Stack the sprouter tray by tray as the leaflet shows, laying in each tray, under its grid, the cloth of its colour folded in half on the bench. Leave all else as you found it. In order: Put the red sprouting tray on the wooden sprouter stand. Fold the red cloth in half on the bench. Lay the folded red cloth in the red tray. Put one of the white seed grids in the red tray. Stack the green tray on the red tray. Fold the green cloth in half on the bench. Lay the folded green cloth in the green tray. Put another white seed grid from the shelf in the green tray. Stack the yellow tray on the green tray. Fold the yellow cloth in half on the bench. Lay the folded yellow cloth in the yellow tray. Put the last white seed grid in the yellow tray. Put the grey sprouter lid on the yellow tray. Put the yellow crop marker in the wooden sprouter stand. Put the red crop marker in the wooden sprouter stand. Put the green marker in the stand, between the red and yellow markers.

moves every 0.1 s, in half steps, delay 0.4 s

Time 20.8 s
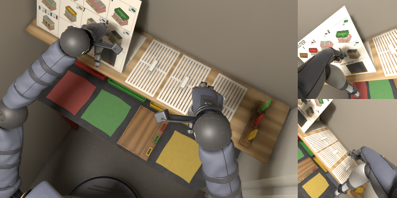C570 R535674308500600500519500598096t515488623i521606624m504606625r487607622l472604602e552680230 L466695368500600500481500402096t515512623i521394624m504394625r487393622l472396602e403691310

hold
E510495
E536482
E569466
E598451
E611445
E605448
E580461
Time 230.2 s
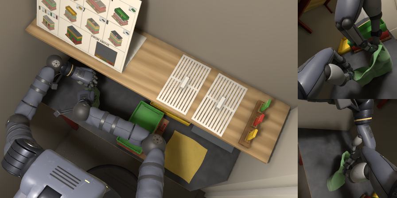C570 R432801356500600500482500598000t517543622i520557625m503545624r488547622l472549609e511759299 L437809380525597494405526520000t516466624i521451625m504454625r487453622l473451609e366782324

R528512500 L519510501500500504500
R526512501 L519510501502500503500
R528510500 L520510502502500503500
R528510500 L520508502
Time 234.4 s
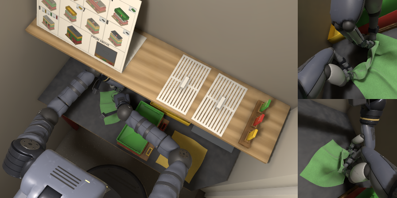C570 R471827362500600500473500596000t517543622i520557625m503545624r488547622l472549609e537766286 L468836388500600500401500510000t516466624i521451625m504454625r487453622l473451609e395787333

R494500497 L498498497498500501500
R489500493 L497498495
R482500489 L494496494
R477502488 L491496492
R474504487502498499500 L490496490500498500500
R473506486 L490498490
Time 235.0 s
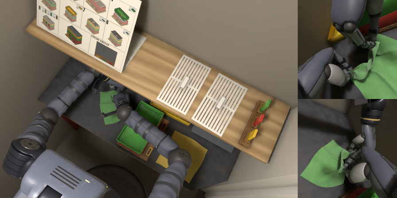C570 R470827362500600500473500596000t517543622i520557625m503545624r488547622l472549609e537766286 L468836388500600500401500510000t516466624i521451625m504454625r487453622l473451609e395787333

R474506487 L489498493
R474506487 L489500493
R475506489 L489500493
R475508489 L489502493
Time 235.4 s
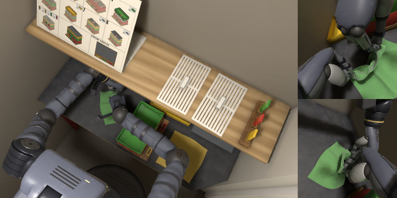C570 R465828359500600501472500596000t517543622i520557625m503545624r488547622l472549609e535768286 L466835386500600500400500510000t516466624i521451625m504454625r487453622l473451609e393787332

R476512491 L487502494
R476514491 L487504494
R477514492e477520492 L487506494
R478516494e475524489 L487508494
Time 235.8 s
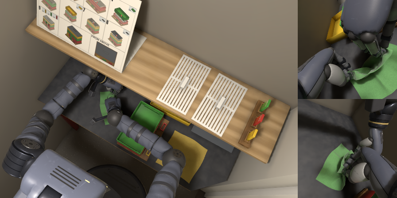C570 R459829357500600501472500596000t517543622i520557625m503545624r488547622l472549609e532770286 L464835384500600500400500510000t516466624i521451625m504454625r487453622l473451609e390788330

R481520495e477520492 L486508496
R486524499 L487512498
R490526503 L489514504
R493526508 L489516509
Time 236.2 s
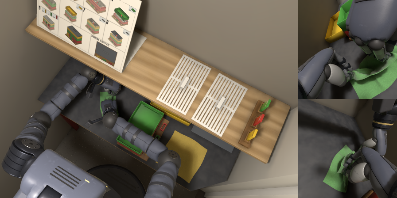C570 R454832355500600500472500596000t517543622i520557625m503545624r488547622l472549609e528773285 L461836383500600500400500510000t516466624i521451625m504454625r487453622l473451609e387788329

R496526514 L493518511
R499524514 L495518512
R500518512 L497514511
R502512508 L498510508
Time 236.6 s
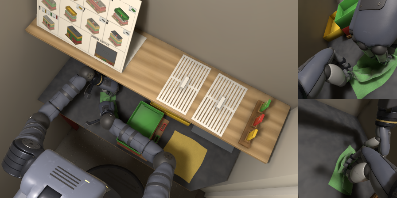C570 R451838355500600500472500596000t517543622i520557625m503545624r488547622l472549609e523776284 L458839383500600499400500510000t516466624i521451625m504454625r487453622l473451609e386788328

R500506504
R501502502 L500502500
L500500500
hold
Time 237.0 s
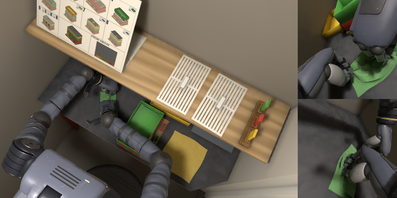C570 R451842358500600500472500596000t517543622i520557625m503545624r488547622l472549609e520777285 L457842386500600499400500510000t516466624i521451625m504454625r487453622l473451609e387788329

R500500500 L500500500
R500504500500508500500 L500504500
R500508500498514501500 L499508503
R499506498498512501500
L500502500
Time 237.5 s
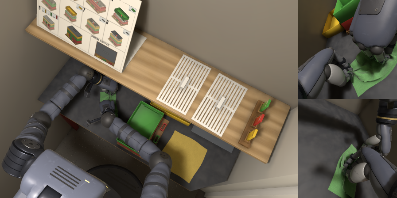C570 R451843358500600501472500596000t517543622i520557625m503545624r488547622l472549609e519777285 L457843386500600499400500510000t516466624i521451625m504454625r487453622l473451609e387788329

R500500500
hold
L500500500
R500502500 L500502500
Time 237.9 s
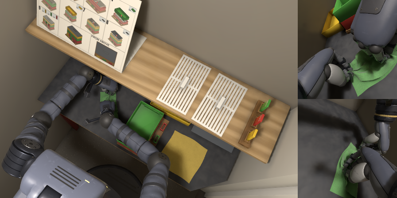C570 R451844358500600500479500598000t517543622i520557625m503545624r488547622l472549609e517778284 L457844386500600499400500510000t516466624i521451625m504454625r487453622l473451609e388788329

L500504500
R500504500
R502504499 L500502500
L500504500
R500502500
R500502500
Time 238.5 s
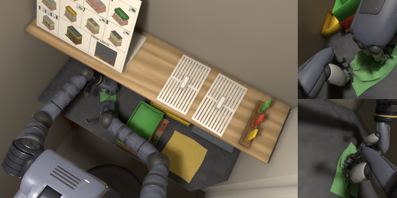C570 R451844359500600500479500598000t517543622i520557625m503545624r488547622l472549609e517779284 L457844386500600499400500510000t516466624i521451625m504454625r487453622l473451609e388788329

hold
hold
Rt500509496i500493497m501499499r499503500l499502500 L498502501t500493498i500502499m500499500r500498500l499498501
R500502496t499496500i500503499m500512501r499511501l498509501 L496502500t500502500i501491501m500488501r500492500l498491502
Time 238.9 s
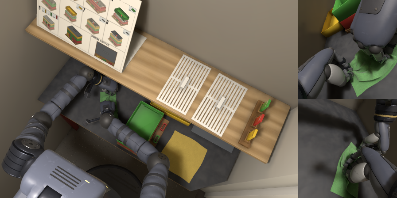C570 R451845358500600500479500598000t517543622i520557625m503545624r488547622l472549609e517779284 L457845386500600500400500510000t516466624i521451625m504454625r487453622l473451609e388788329

R500502493t498480503i501514501m499521502r499522502l498520501 L494502501t499512500i500481501m500476501r499473502l498480502
R500500493t498475503i500518501m500524501r500522500l500522500 L494502501t499516501i500479501m500471502r499472501l500478500
R499500494t498478502i501518501m501519500r501514499l501516500 L494502501t499515501i500479499m500477500r500481500
R499502494t499485500i500513500m502520499r501508498l501509499 L494502501t500508500i500481498m500484499r501493498
R499502494t499490500i500509500r501506499l502507499 L494502501500502500500t500503500i500486498m501489499l501494499
R499502494i500506500m500504500r500505500 L494502501i500495500
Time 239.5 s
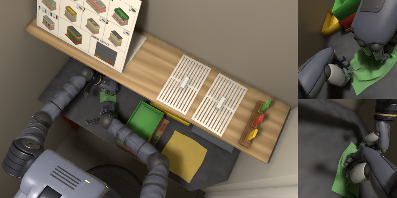C570 R451845358500600500479500598003t517539622i521561624m503554625r487557623l470558610e517779283 L456845387500600500400500510008t516468624i521445625m504445625r487444622l470442611e388788329

R500500493t500501500m500497501l501503500 L493502500i500503501
R500500493t501506500m499501501l500499500 L493502500t500495500i500502501m500499501r500501500
R499502494t501515499i500494500m500501500l500499500 L494502501t501491499i500504501m499502501
R498502492t502520496i500489499m500499499 L492502502t501489498i500504500m499504500
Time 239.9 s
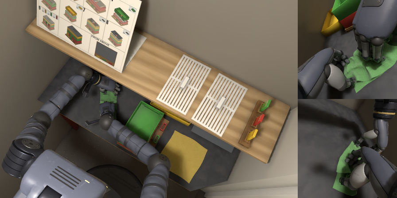C570 R451845356500600500479500598044t515518624i521577625m504576625r487572622l471574610e518780283 L455845387500600500400500510043t515481624i521423624m504423624r487425622l471427610e387788329

R499500491t500498500i500497500m500497500l500501500 L491502501
R500500493t500499500i500499500m500498500r500497500l500498500 L491502501t500494499m500504500r500501500l500501500
Rt499488502m500498501r500501500l500501500 Lt500499500l500502500
R499500498r500501500 Lt500502501r500502500
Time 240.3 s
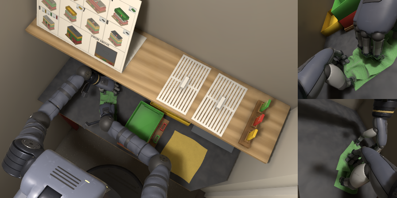C570 R451845355500600500479500598045t515520624i521581625m504579625r487576622l473577609e519780282 L453845387500600500401500511043t515477624i521421625m505418625r487425622l472423609e386788329

Lt500503501i500499500l500502500
Lt500504501r500502500
R500502500m500499500
Rt500499500 Lt500503501
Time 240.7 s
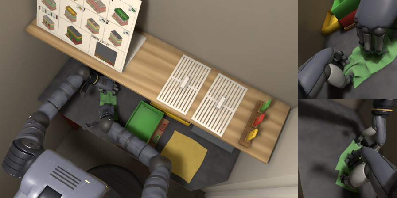C570 R451845353500600500479500598038t515524624i521576625m504577625r487574622l473576609e519781281 L452845387500600500401500511030t516468622i521425625m504422625r488426622l472424609e385788329

hold
R501496497 Li500499500
R500486493m500498500 Lt500502500
R498484489m500499500
R497490483
R496496477m500501500 L498502501
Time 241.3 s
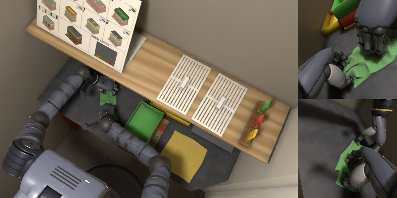C570 R451845353500600500479500598043t515518624i521576625m504576625r487576622l473578609e519781281 L452845387500600500401500511035t515473624i521424625m504422625r488428621l472425609e385788328

R495498475
R496504477
R497514483497498499500
R498516489
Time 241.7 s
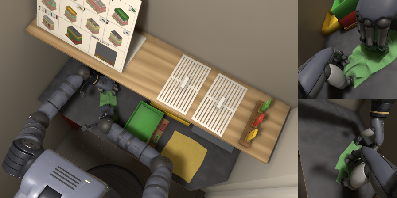C570 R450842352500600500479500598042t515518624i521576625m504575625r487576622l473578609e521781280 L452845387500600500401500511036t515474624i521424625m504422625r488428621l472425609e385788329

hold
hold
hold
hold
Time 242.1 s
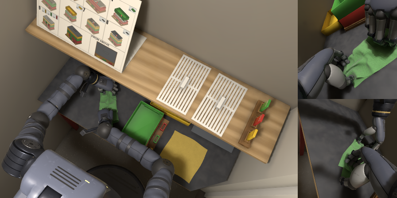C570 R450843346500600499479501598043t515518624i521576625m504576625r487576622l473578609e522783278 L452845387500600500401500511037t515474624i521423625m504422625r488428621l472425609e385788329

R500502500
R500504500 L500504500
R500506500
R500508500
R500510500 L500506500
hold
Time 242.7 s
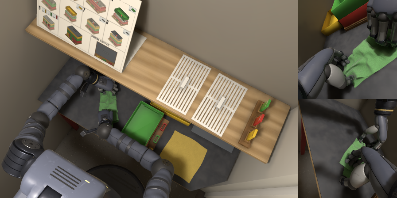C570 R449844346500600499478501598043t515518624i521576625m504576625r487576622l473578609e522783278 L452845387500600500401500511037t515474624i521423625m504422625r488428621l472425609e385788329

hold
hold
R502506499i501501501m500502501
hold
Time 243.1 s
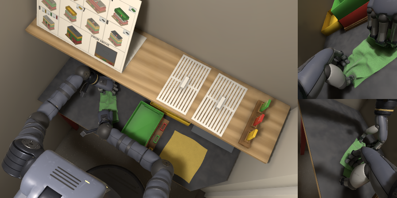C570 R449845346500600500478500598042t515518624i521575625m504575625r487576622l473578609e521783278 L452845387500600500401500511037t515474624i521424625m504423625r488428621l472425609e385788329

hold
R500508500m500502501
hold
R502508496 L498506501t500502501i500499501m500499501r500499500
R505508493i500502500 L496506500t500507501i500497501m500497501r500495500l500495501
R506508487m500502501 L493506500t500513501i500494501m500495501r500490500l500490500
R508508486 L493506500t500515500i500494500m500495500r500489500l501492500
R510508485 L493506500t500514500i500494499m500495500l501494499
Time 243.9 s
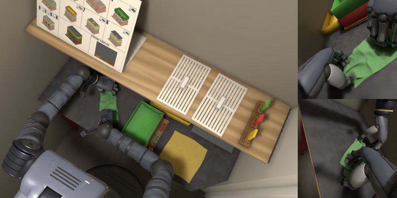C570 R449845346500600500478500598042t515518624i521575626m504575625r487576622l473578609e521783278 L452845387500600500401500511037t515474624i521424625m504423625r488428621l472425609e385788329

R510508485i500499500m500497500 Lt500511499i500495499
R510510485m500496500 L495506499t500508500l500498500
R509508483m500495500 L495506499t500506500i500497500m500498501
R509508483m500494499 L495506499t500502500i500500501
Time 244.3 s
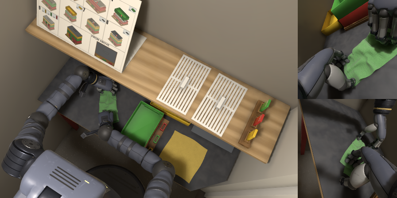C570 R450845344500600500478500598045t515518624i521577626m504580626r487576622l473578609e523784276 L451845387500600500401500510052t515485624i521419626m504418625r488418622l472417609e385788328

R509508483m500494499 L495506499t500498500i500501500r500503500l500502500
R507508489i500499499m500494499 L495506499t500492500i500504500m500502500r500505500l500504500
R505508493 Lt501488500i500506500m500504500l500504500
Ri499497500 Lt501488500i500506500
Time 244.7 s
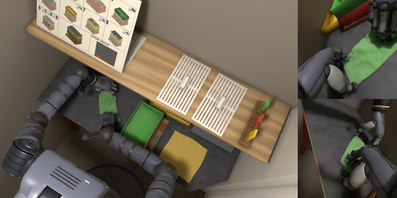C570 R451845342500600500478500598045t515518624i521577626m504579626r487576622l473578609e525784275 L450845387500600500401500510064t515494624i521415625m504415625r487416621l473414609e384788328

Ri499497500 Li500505500m500505500r500503500l500503500
Rm500498500 Lt500497500i500504500m500506500r500504500l500504500
Lm501506500r500505500l500505500
Lt499501500r500504500l500504500
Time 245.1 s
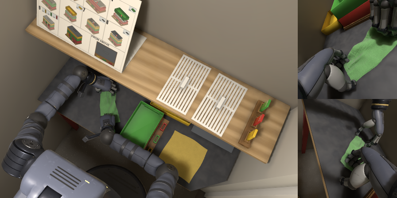C570 R452845340500600500478500598043t515518624i521577625m504575625r487576622l473578609e526785273 L449845387501600500401501510055t515486624i521418625m504414625r488420622l473418609e383788328

Rm500499500 Li500502500m500505500r500503500l500503500
Lr500502500
R503502498497500499500t500496500i500502500m500504500r500504500l500504500 L497500499t500501500
R499490498497496499500m500505500 L500488500499498503500t500502500i500501500m500502500r500498500l500498500
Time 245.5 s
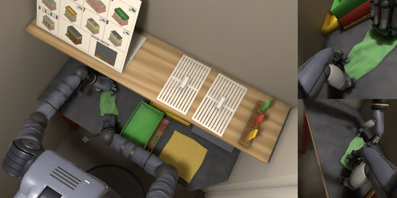C570 R452845340500600500478500598042t515518624i521576625m504574625r487576622l473578609e526785273 L449845387501600500401501510046t516481624i521422625m504418625r488425622l473423609e383788328

R497478502499488498500i500503500m500505500r500503500 L505476497499496503500t500503500i500499500m500500501r500495500l500495500
R499470505500478500500 L510470494501494502500t500503500i500498500m500499500r500493500l500494500
R504472507500470500500m500501500 L512474493500494500500l500495500
R510480510500466500500 L513480495500494500500
R516486512500466500500 L513486495500494500500
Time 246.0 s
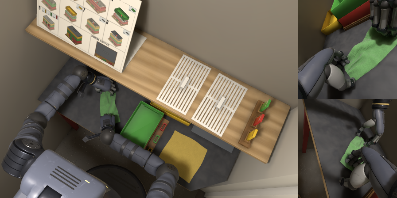C570 R452844339500600499477501597047t515516624i521577625m504577625r487579622l472581609e527785274 L449844387500600500400500510045t515482624i521423625m504422625r488427622l472425609e383787328

R520490514498466501500 L512490493500494500500
R520492514498466501500e528454525 L512492493500494500500
R521494513500466500500 L512494493500494500500
R520496514500466500500 L512498493500494500500
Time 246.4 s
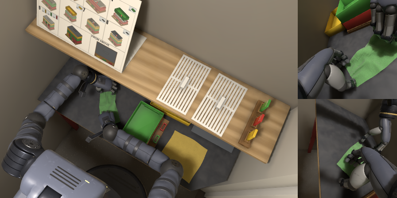C570 R453839341501600499458501591050t515514624i521579625m504580625r487580622l473582609e532779278 L451839386499600500400499506049t515485624i521421625m504421625r488420622l472418609e382787327

R517498513500466500500 L512500493500494500500
R515498514500468500500 L510500494500496500500
R515500514500468500500 L510500494500496500500
R515502514500466500500 L512500493500496500500
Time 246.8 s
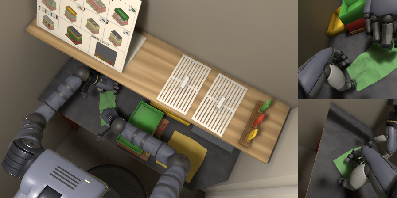C570 R456837343501600499439502579050t515514624i521579625m504580625r487580622l473582609e537770282 L454837385499600500400499502049t515485624i521421625m504421625r488420622l472418609e382788326

R516502516500466500500 L512502493500496500500
R514502517500466500500 L511502491500496500500
R512502516500466500500 L509500492500496500500
R512504514498468501500 L509500495500496500500
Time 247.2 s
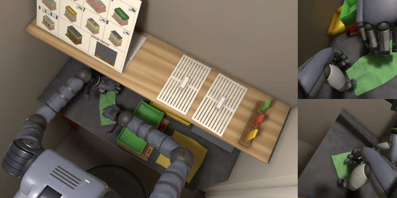C570 R461836347502600500419502559050t515514624i521579625m504580625r487580622l473582609e539763287 L456837383499600500400499497049t515485624i521421625m504421625r488420622l472418609e382789326

R510502513500474500500 L507502496500496500500
R507502508500482500500 L505502497
hold
hold
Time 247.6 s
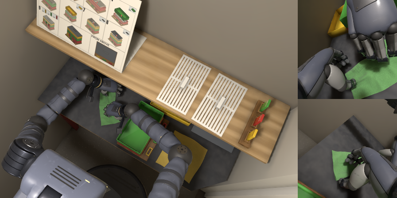C570 R464837351502600500407502537050t515514624i521579625m504580625r487580622l473582609e536761289 L459837382499600500400499494049t515485624i521421625m504421625r488420622l472418609e383790324

R501506502501500502500 L503504501501500497500
R502512503 L505512501
R504520502502500503500 L506522499501500497500
R504526502 L504528500501500497500
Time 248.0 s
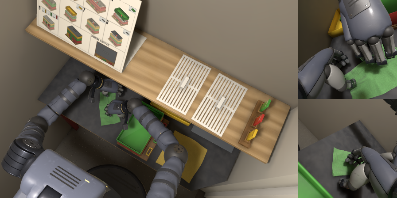C570 R465837352501600499403501524050t515514624i521579625m504580625r487580622l473582609e533763290 L460837381499600500400499493049t515485624i521421625m504421625r488420622l472418609e384790324

R503526501501500502500 L502526499
R500518500e492504502 L502518499
hold
R500502500 L500502500
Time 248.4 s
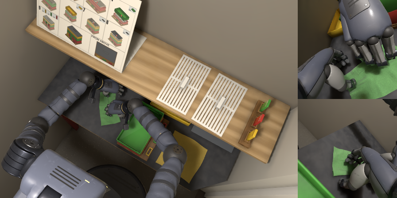C570 R466840353500600500403500524050t515514624i521579625m504580625r487580622l473582609e532765289 L461840381501600500400501493049t515485624i521421625m504421625r488420622l472418609e384791323

hold
hold
R500502500 L500502500
R500506500 L500506500
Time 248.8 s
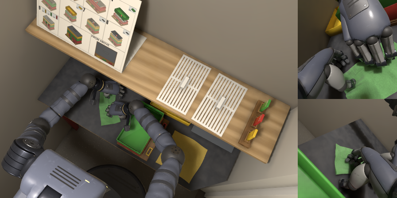C570 R466844353499600501403499524050t515514624i521579625m504580625r487580622l473582609e531766289 L461844381501600500400501493049t515485624i521421625m504421625r488420622l472418609e385792323

R500508500 L500508500
R499508498 L500508500
R499508498 L500508500
R500510500 L499510498
Rm500500501
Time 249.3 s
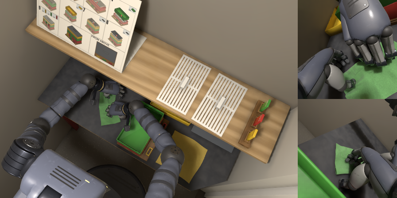C570 R466845353499600501403499524050t515514624i521579625m504580625r487580622l473582609e530767289 L461845381501600500400501492049t515485624i521421625m504421625r488420622l472418609e386792322

Ri500501501 L500510500
Ri500502501 L500510500t500501501
Rt501502501
R502510499 Lt500500501
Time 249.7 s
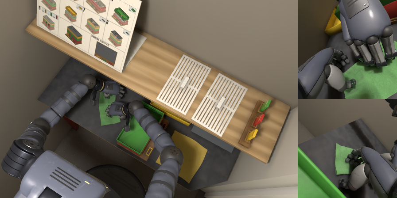C570 R466845353499600501403499524050t515514624i521578625m504579625r487580622l473582609e529767289 L461845381501600501400501492050t515485624i521421625m504421625r488420622l472418609e386792323

Rt501502500i500503500
hold
Lt501500500
R502508499498500497500i501503500 L498510501498500501500
hold
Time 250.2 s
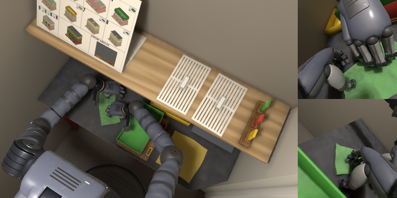C570 R466845353499600501403498524050t515514625i521578626m504579625r487580622l473582609e529767289 L461845381501600501400501492050t515486625i521421625m504421625r488420622l472418609e386792323

R500508500 L499508498
Rt500499500m500501501 L499508498500500500500
hold
Ri500503500 Lt501501500
hold
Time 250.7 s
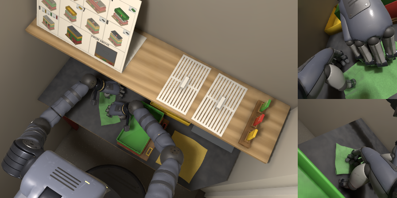C570 R466845353500600501403499524049t515515624i521579625m504579625r487580622l473582609e529767289 L461845381500600500400500492050t515485625i521421625m504421625r488420622l472418609e386792323

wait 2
Ri500501500
Rt500505500i500496500m500495500r500495500l500495500 Lt500495500i500505500m500505500r500505500l500504500
Ri500495500
Rr500495500l500495500 Li500505500r500505500l500504500
